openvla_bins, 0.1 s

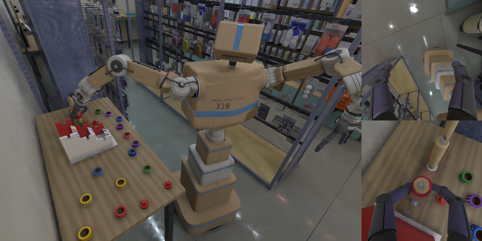R -625 -33 1109, -54 47 70, 49 -50 71, 38, tips 0 -28 145, 0 27 146. L 658 110 802, -5 80 60, -94 17 -30, 126, tips 0 75 146, 0 -74 147. Base. Camera 772, 5 -80 -60

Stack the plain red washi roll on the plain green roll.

127 134 132 128 128 128 47 128 128 128 128 128 128 128 128 128 128 128 128 255 128 128 128 128 128 128 128 128 128
